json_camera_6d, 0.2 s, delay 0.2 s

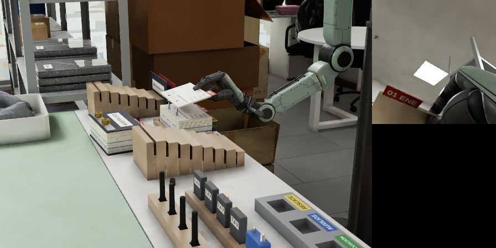R 41 -113 1781, -94 20 -28, -18 -98 -11, 0, tips 19 48 148, 22 65 150, 8 54 76, -13 52 68. Base. Camera 583, -1 -95 -31
{"arm": {"position": [0.041, -0.113, 1.781], "rotation": [0.294, 0.055, -0.954, -0.180, -0.977, -0.112], "gripper": 0.000, "thumb": [0.019, 0.048, 0.148], "index": [0.022, 0.065, 0.150], "middle": [0.008, 0.054, 0.076], "ring": [-0.013, 0.052, 0.068]}, "base": [0.000, 0.000, 0.000]}

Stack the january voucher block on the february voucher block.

{"arm": {"position": [0.039, -0.100, 1.783], "rotation": [0.303, 0.066, -0.951, -0.203, -0.970, -0.133], "gripper": 0.000, "thumb": [0.027, 0.084, 0.130], "index": [0.029, 0.029, 0.129], "middle": [0.008, 0.054, 0.076], "ring": [-0.013, 0.051, 0.068]}, "base": [0.000, 0.000, 0.000]}
